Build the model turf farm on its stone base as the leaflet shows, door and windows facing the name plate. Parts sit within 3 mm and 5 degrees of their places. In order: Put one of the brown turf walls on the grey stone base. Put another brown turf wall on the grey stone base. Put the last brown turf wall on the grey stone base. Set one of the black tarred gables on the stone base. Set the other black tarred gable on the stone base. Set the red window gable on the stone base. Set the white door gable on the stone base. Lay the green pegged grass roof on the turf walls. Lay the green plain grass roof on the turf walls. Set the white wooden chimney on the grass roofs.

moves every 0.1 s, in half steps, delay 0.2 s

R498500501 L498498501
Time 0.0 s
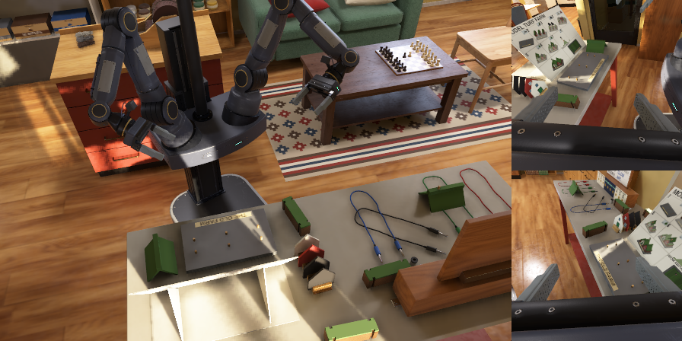C544 R424716500586546480488481403110e385644576 L536713545431541441444521580110e524650623

hold
Re518496493
R498498501e528494490
Re528494490
Re525494490
Re527496489
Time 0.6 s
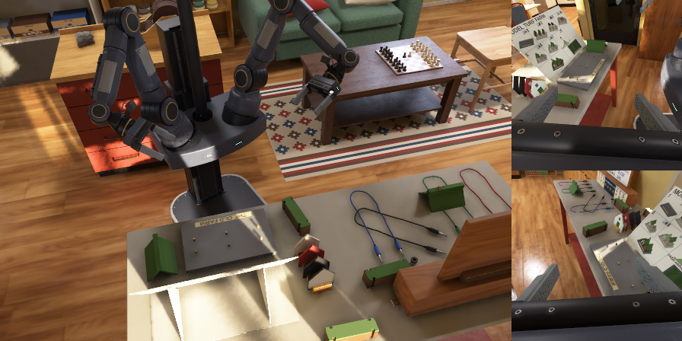C544 R424716500586547480488481403110e388644574 L536713545431541441444521580110e524650623

Re527496489
Re526496487
R498500501500500500460e527496486
R500510490500500500460e505498478
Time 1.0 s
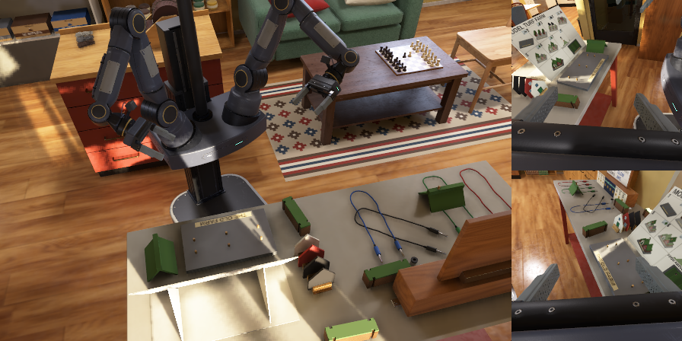C544 R424716500586547480488481403110e394643572 L536713545431541441444521580110e524651623

R501526476500500500460e475502466
R512538464500506500461
R531540459501512502500
R560528470504518502500
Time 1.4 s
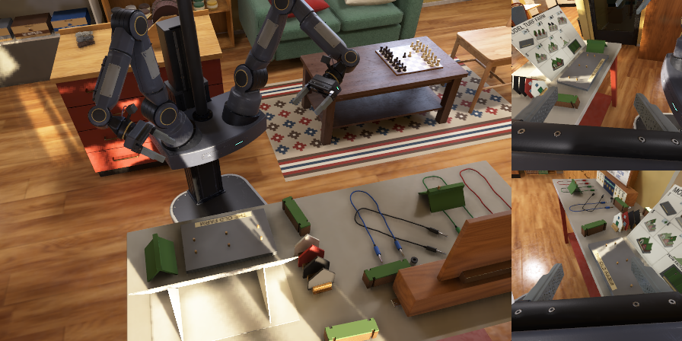C544 R424719498586547480488481402090e394643567 L536713545431541441444521580110e524650623

R586512482505522503500
R597502494507522505500
R601500498507518505500 L500500503
R600500497507516505500
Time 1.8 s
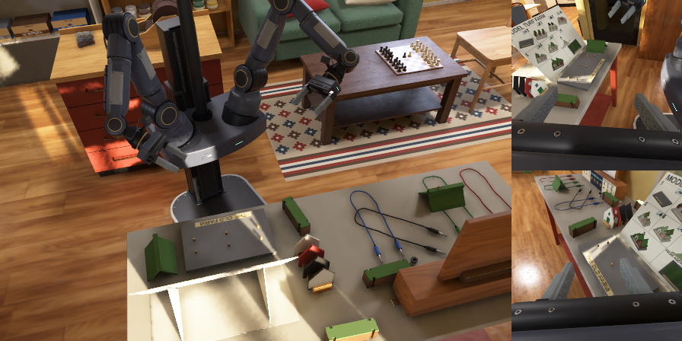C544 R437725491583549472477484404065e389643565 L536713545431541441444521580110e524650623

R602500495505516503500
R593498497505516503500
R583498498507518502500
R580498497506522501500e436542379
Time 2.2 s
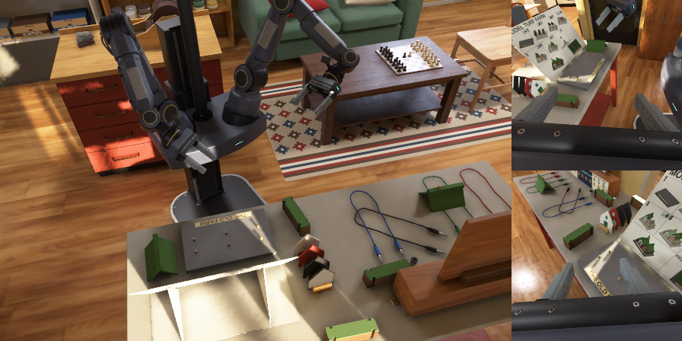C544 R460726489577553464465488407065e385644562 L536713545431541441444521580110e524651623

R576496496506526501500e447562345
R576492493504528499500e490570341
R577498497506530501500e541564357
R579500496506534501500e583552382
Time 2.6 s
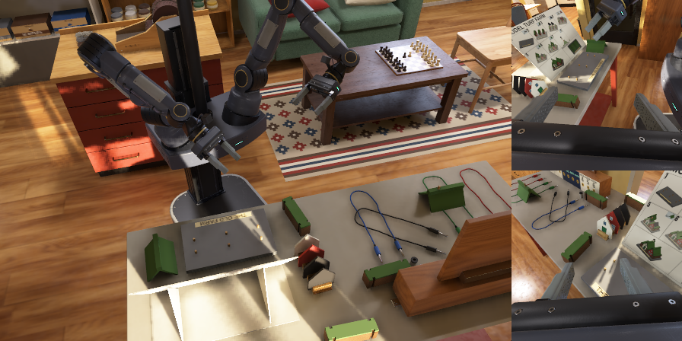C544 R477726488569556455451492413065e373653537 L536713545431541441444521580110e524650623

R576502496506536501500e607540409
R572510496506536501500
R574524497506536501500
R574542497504534499500
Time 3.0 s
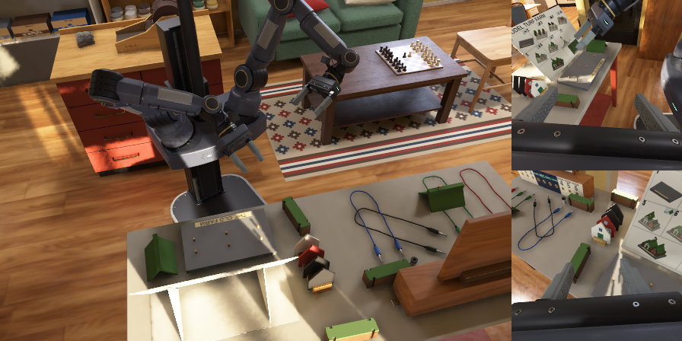C544 R495726487556559443431495427065e388665511 L536713545431541441444521580110e524650623

R568560499504530499500
R557576498504524499500
R549586497503518497500
R542588495502514499500e577566484
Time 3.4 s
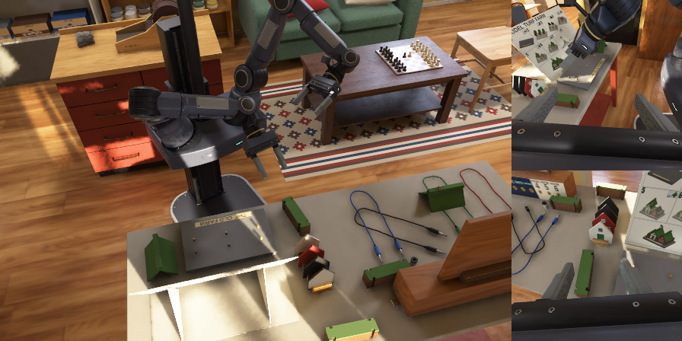C544 R511735486540562433415498447065e417674502 L536713545431541441444521580110e524650623

R531580493502508499500
R524574491502506499500
R518556491502504499500
R511546491
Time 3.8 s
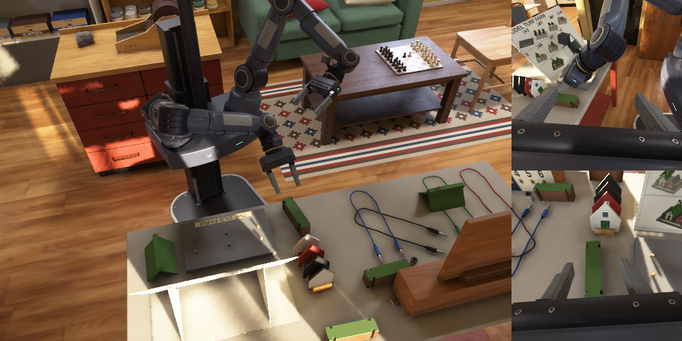C544 R521755485533564430410499457065e434688499 L536713545431541441444521580110e524651624

R505528493
R500510497
hold
hold
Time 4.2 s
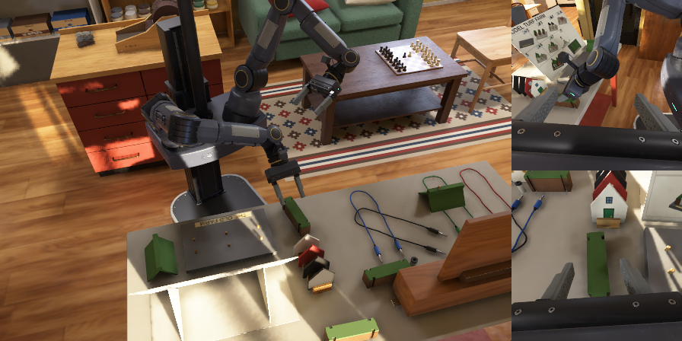C544 R524765483532564430409500459065e440694498 L536713545431541441444521580110e524651624

hold
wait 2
R496496501
hold
hold
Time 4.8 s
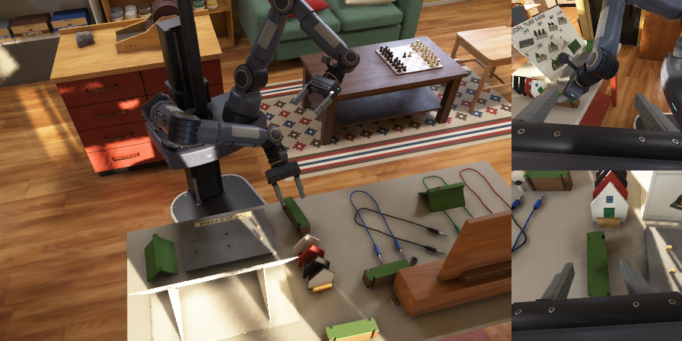C544 R524765483532564430409500458065e440694498 L536713545431541441444521580110e524651624

R497502500
R502516490
R508532481
R510540477
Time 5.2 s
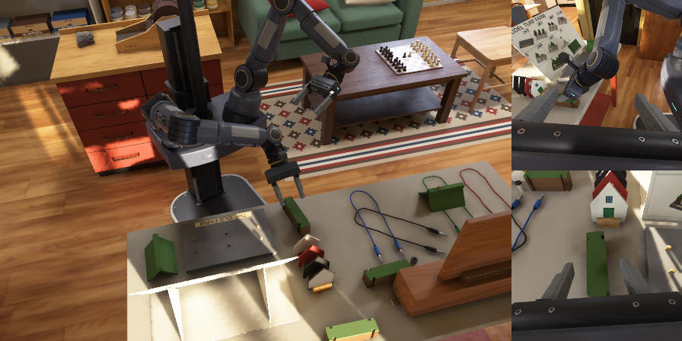C544 R524766483532564430409500458065e439694498 L536713545431541441444521580110e524651624

R508542478
R506536482499502498500
R504526489
R501512494
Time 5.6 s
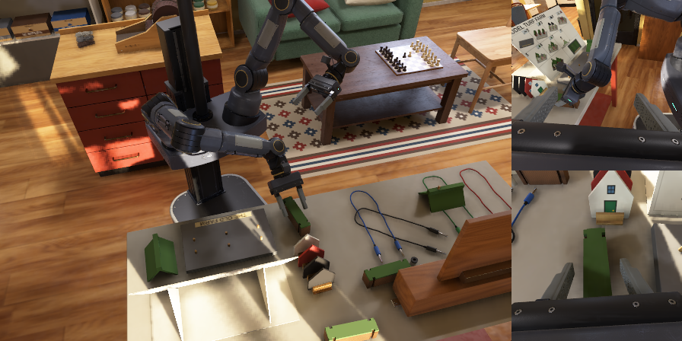C544 R526775478531564430409500459065e442700497 L536713545431541441444521580110e524651624

R499502498
hold
R498498501500500500460
R497498500500500500460
R497498500500500500460
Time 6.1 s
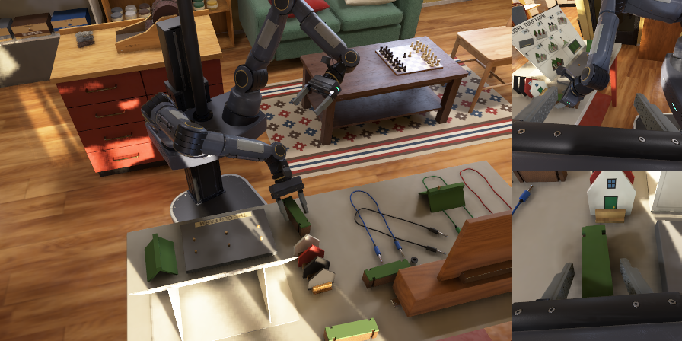C544 R527778476531564430409500459065e443703497 L536713545431541441444521580110e524651624

R497498500500500500460
R498498501500500500460
R498498501500500500464
R498496501
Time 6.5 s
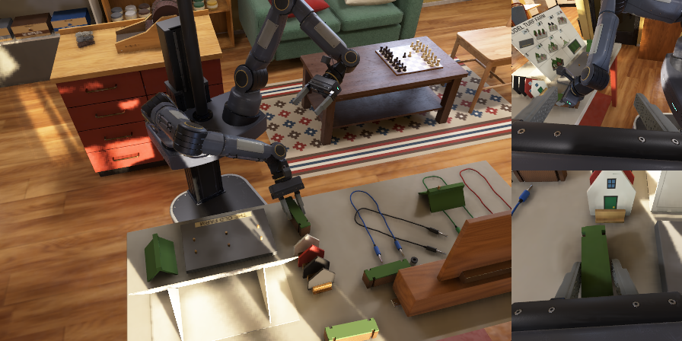C544 R527778476531564430409500459036e443703497 L536713545431541441444521580110e524651624

R498484501
R498472501
R497464500
R496464501
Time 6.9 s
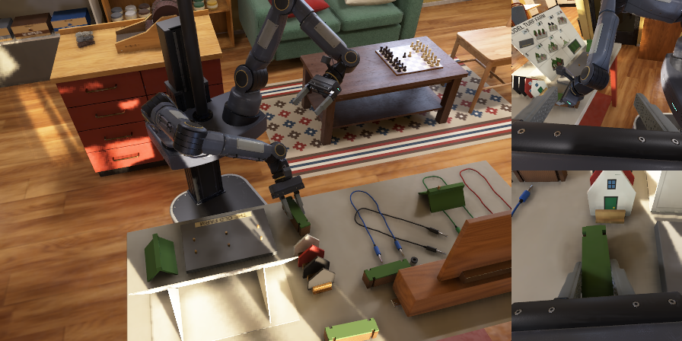C544 R527777476531564430409500459036e443702497 L536713545431541441444521580110e524651624

R498474501
hold
hold
hold
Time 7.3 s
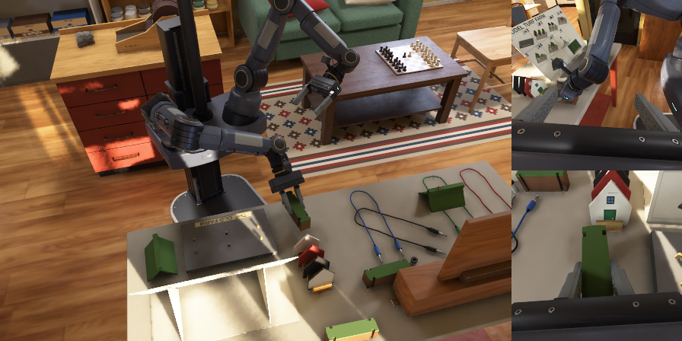C544 R527770476531564430409500459036e441698497 L536713545431541441444521580110e524651624

R479488496
R460480488500502500500
R441480481500504500500
R428484478500504500500e442482482
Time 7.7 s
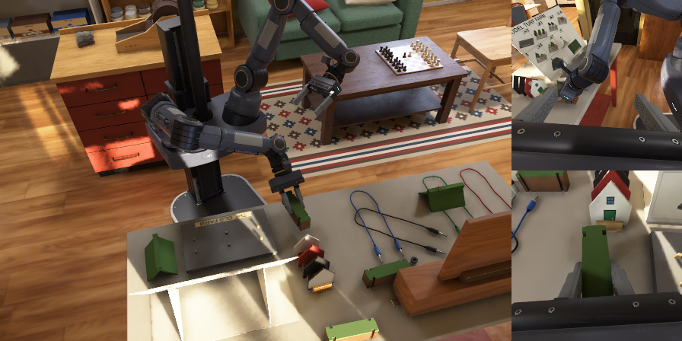C544 R526769476531564430409500459036e440697497 L536713545431541441444521580110e524651624

R416486472500506500500
R407490470500506500500
R403492468500506500500
R401492469500508500500
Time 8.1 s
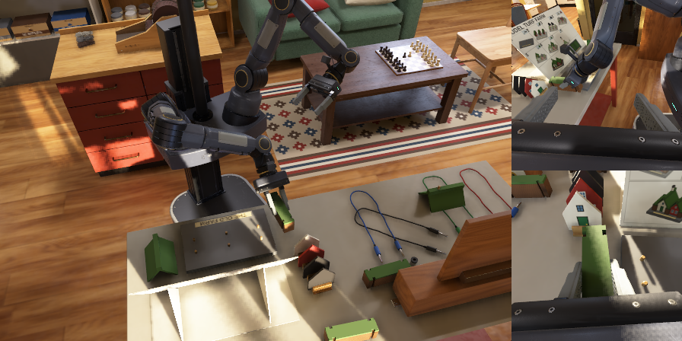C544 R511766471529564429407500462036e427692494 L536713545431541441444521580110e524650624

R404492470500508500500
R400494468500506500500
R403494468500506500500
R400494468500508500500e420478515
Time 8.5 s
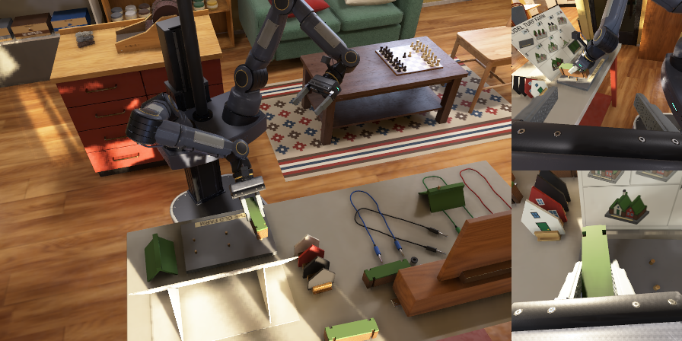C544 R490764464525564427406500467036e409686493 L536713545431541441444521580110e524650623

R404494470500506500500e424482520
R403496468500506500500
R405500471500506500500
R408502471498508501500
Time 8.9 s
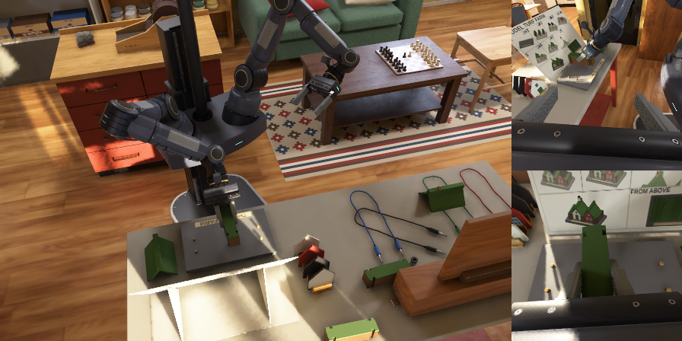C544 R468764456522564426404500471036e391680497 L536713545431541441444521580110e524650623

R422506476498506501500
R435512480500504500500
R450518486
R468520492500502500500
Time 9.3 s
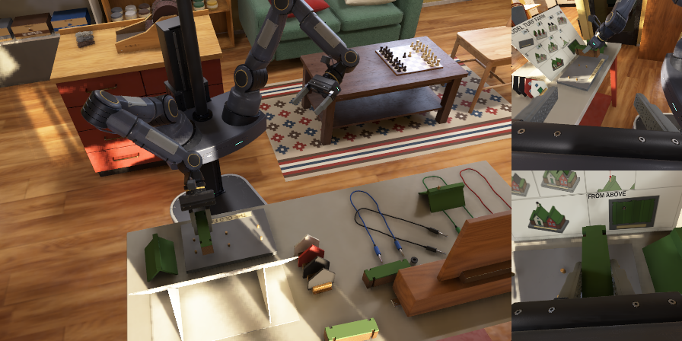C544 R449764450518564425403500476036e379676503 L536713545431541441444521580110e524650623

R485512497
hold
hold
hold
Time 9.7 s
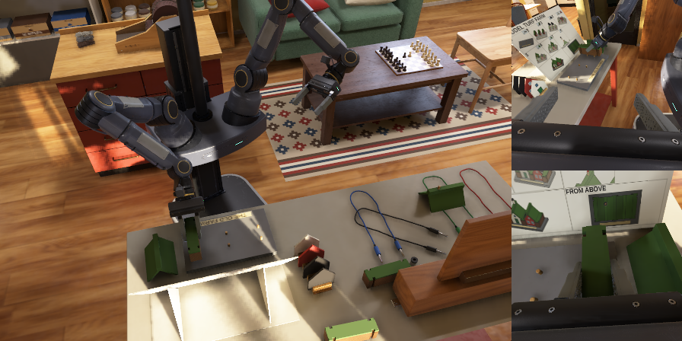C544 R441768448517564425403500477036e375678504 L536713545431541441444521580110e524650623

hold
hold
R501498502
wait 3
R500500503
R501504502
R500506500
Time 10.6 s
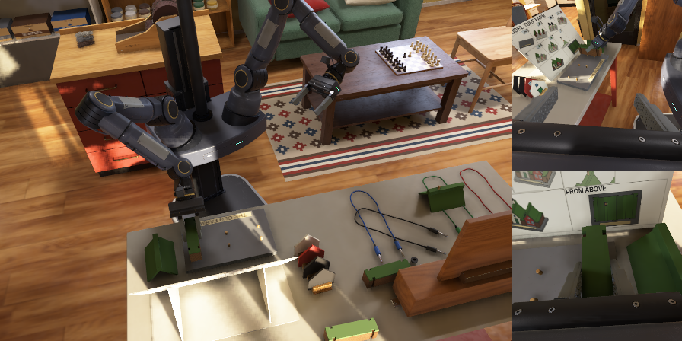C544 R441768447517564425403500477036e375678504 L536713545431541441444521580110e524650623

R498508501
R500510503
R500510503
R498508501
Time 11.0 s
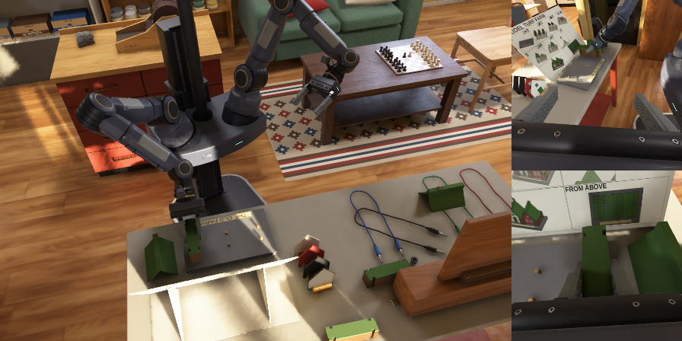C544 R442770447517564425403500477036e375679502 L536713545431541441444521580110e524650623

R498508501
R500510503
R500510503
R498506501
